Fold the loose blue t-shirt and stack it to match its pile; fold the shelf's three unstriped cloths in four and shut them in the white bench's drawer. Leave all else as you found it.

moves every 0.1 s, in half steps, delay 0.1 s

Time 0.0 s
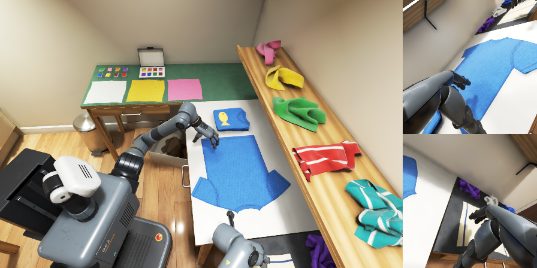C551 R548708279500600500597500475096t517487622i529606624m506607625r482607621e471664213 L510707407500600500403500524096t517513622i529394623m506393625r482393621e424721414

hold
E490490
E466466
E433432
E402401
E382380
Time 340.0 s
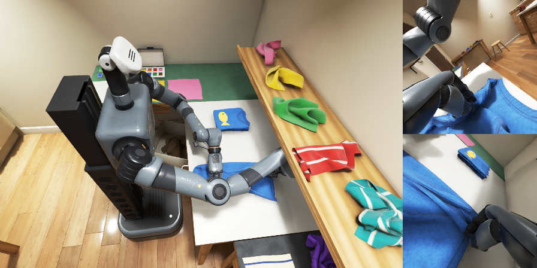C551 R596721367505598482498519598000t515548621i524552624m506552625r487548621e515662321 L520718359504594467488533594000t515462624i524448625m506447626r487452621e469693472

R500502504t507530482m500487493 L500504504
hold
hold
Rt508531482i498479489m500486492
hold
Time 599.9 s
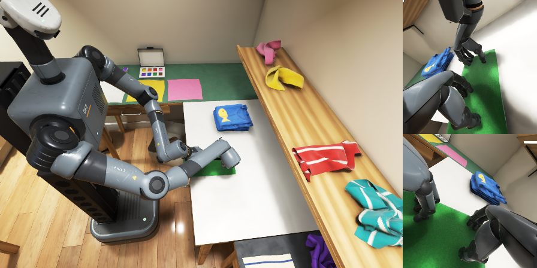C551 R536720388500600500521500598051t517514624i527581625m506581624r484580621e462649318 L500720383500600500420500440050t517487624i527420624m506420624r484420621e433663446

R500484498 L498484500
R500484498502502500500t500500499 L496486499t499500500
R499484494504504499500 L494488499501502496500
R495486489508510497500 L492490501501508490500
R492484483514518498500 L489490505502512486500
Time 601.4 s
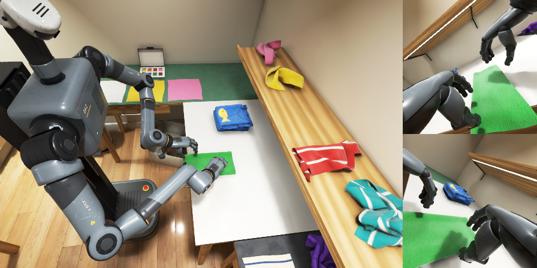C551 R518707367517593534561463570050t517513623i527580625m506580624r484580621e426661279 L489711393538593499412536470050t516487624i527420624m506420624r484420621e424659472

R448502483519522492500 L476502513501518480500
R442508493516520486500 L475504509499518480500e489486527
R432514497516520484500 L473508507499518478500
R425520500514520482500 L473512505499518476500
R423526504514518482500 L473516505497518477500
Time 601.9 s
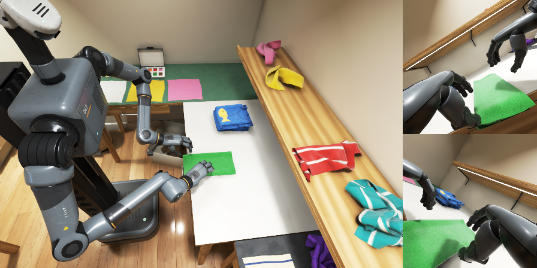C551 R501709365535583544567445550050t517513623i527580625m506580624r484580621e394673285 L482712395556583491417554485050t516487624i527420624m506420624r484420621e420656479

R423530506514518482500 L475518505497518477500
R425532506514518482500 L475522505499518478500
R432532509514518482500 L477522505499518478500
R442534511514518482500 L481524504497518477500e502498498
R454534510514516484500 L486524502497518479500
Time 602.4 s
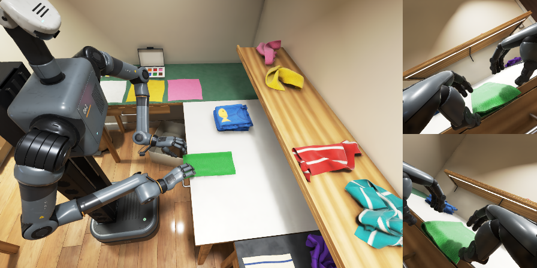C551 R483716367556568547563428529050t517513623i527580625m506580624r484580621e367673299 L476718396570568479430571497050t516487624i527420624m506420624r484420621e417656480

R471532508512514483500 L492522501499514480500
R485530508510510485500 L498524502500512482500
R497528508508506487500 L502526500500508484500
R503528508506502487500 L506526497498502486500
R509524505504500486500 L509524495498500486500
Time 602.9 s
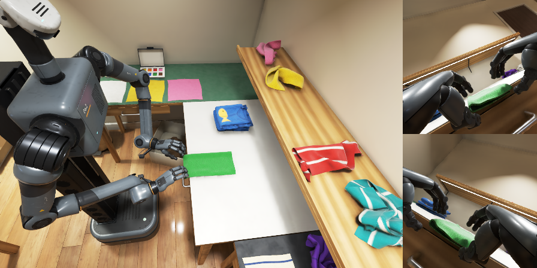C551 R479724369569555548554417517050t517513623i527580625m506580624r484580621e367675304 L476724396579555472443582502050t516487624i527420624m506420624r484420621e418660475

R510520503504500486500 L511520495500500488500
R511512505 L512512498501500492500
R513504506501500496500 L514504498501498496500
R515500506 L516500500
R516500504 L516498500500500500500
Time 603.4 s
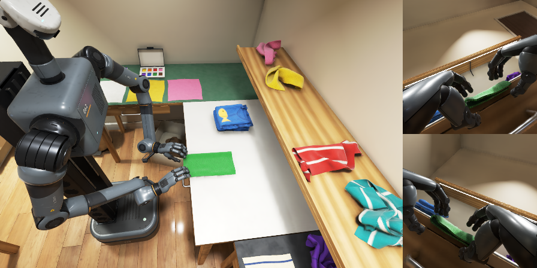C551 R483726371573548549547413515050t517513623i527580625m506580624r484580621e374677305 L479727395583549472449586502050t516487624i527420624m506420624r484420621e418663471

R518498504 L518498500
R520498505 L520498499
R518498504 L520498501
R516498504 L518498502
R512498502 L510498501
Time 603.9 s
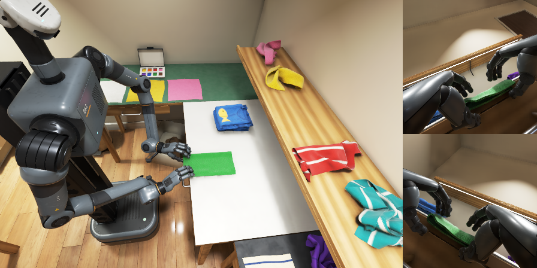C551 R488726372573549548548413515050t517513623i527580625m506580624r484580621e377679306 L485726395583549472449586502050t516487624i527420624m506420624r484420621e420662470

hold
L500500500
hold
Rt500502500i500498500m500498500r500498500 Lt500498500i500501500m500501500r500502500
Rt500505500i500495500m500495500r500495500 Lt500495500i500505500m500504500r500505500
R498498500 L500498500
R498496500502500500500t500504500i500495500m500495500r500495500 L498496500498500500500t500495500i500504500m500504500r500505500
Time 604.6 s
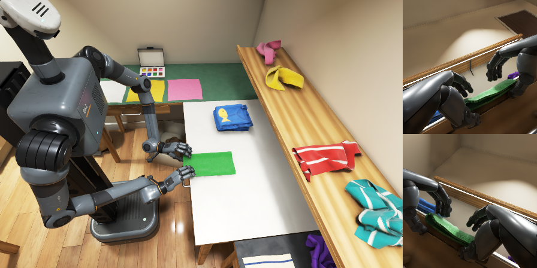C551 R488726372573549548548413515044t517516623i526577625m506577624r485577621e377679306 L485726395582549472449586502045t516484624i526423624m506422624r485423621e420662470

R498496500t500504500i500495500m500495500r500495500 L498496500t500496500i500504500m500504500r500505500
R498498500i500495500m500495500r500495500 L498496500t500496500i500504500m500504500r500505500
R498498500502500502500t500503500i500495500m500495500r500495500 L500496500t500496500i500504500m500504500r500505500
R498498500t500503500i500495500m500495500r500495500 L500496500498500500500t500496500i500504500m500504500r500505500
R498498500t500503500i500495500m500495500r500495500 Lt500496500i500504500m500504500r500505500
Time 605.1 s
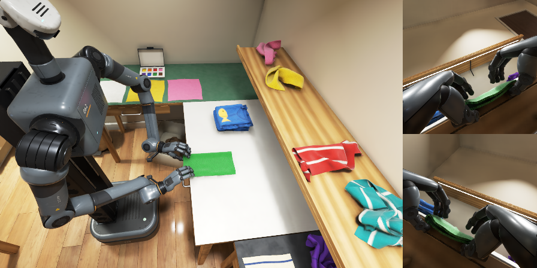C551 R488725372572549549548414514032t517521623i526570625m506570624r485570621e376679306 L485725395583549472449586501033t517478624i526429624m506428624r485430621e420662471

R498498500t500504500i500495500m500495500r500495500 L498496500t500496500i500504500m500504500r500505500
R498496500502500500500t499504500i500495500m500495500r500495500 Lt500495500i500504500m500504500r500505500e506498499
Rt499504500i500495500m500495500r500495500 L500496500498498500500t500495500i500504500m500504500r500505500
R500498500t500504500i500495500m500495500r500495500 Lt500495500i500504500m500504500r500505500
R498498500t500504500i500495500m500495500r500495500 L498496500t500495500i500504500m500504500r500505500
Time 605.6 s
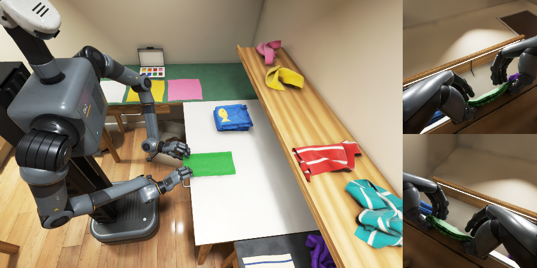C551 R487724372572548550549414513019t517526623i525563625m506562625r486562621e376679306 L485724395583548472449586499021t517472624i525435624m506434624r486438621e421662471

R498496500502502500500t500504500i500495500m500495500r500495500 Lt500495500i500504500m500504500r500505500
R498496500t500504500i500495500m500495500r500495500 L498496500498500500500t500495500i500504500m500504500r500505500
Rt500505500i500495500m500495500r500495500 Lt500495500i500504500m500504500r500505500
Rt500505500i499495500m500495500r500495500 Lt500495500i500504500m500504500r500505500
Rt500505500i499494500m500495500r500495500 Lt500495500i500504500m500505500r500505500
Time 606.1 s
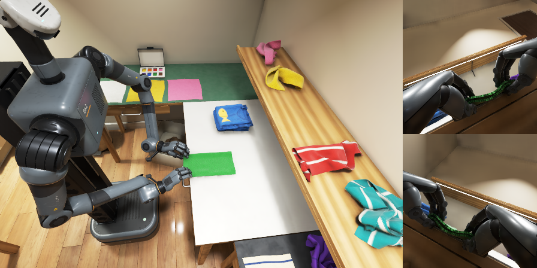C551 R487724371573548549549414512006t517532624i524555625m506555625r487555621e375678306 L484723395583548471450586499008t517465624i525441624m506440624r487445621e421661471

Rt500505500i499494499m500494499r500494500 Lt500495500i500504500m500505500r500505500
Rt500507499i499493498m500494499 Lt500494500i500505500m500505500r500505500
Rt501507498m500497498 Lt500492499i499506499m500506499
R500500500t502522493i499486495m500493496 L500500500t500496499i499507500m500507499
Rt504535485i498479491m500489494 Li499507499m500502499
